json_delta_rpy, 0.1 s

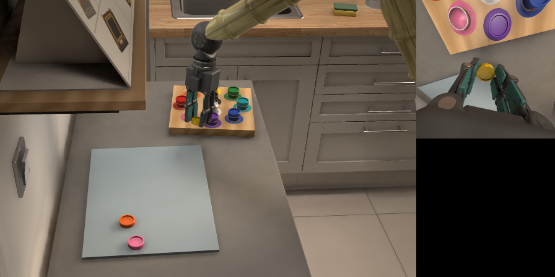R 631 -609 953, 11 10 -99, -64 77 1, 35. Camera 1083 715 1833, -28 -78 -56, -95 32 3

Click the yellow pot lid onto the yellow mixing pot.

{"arm": {"position": {"x": -11.5, "y": -21.5, "z": -0.3}, "rotation": {"roll": 0.2, "pitch": -0.3, "yaw": 0.0}, "grip": 0.00}}
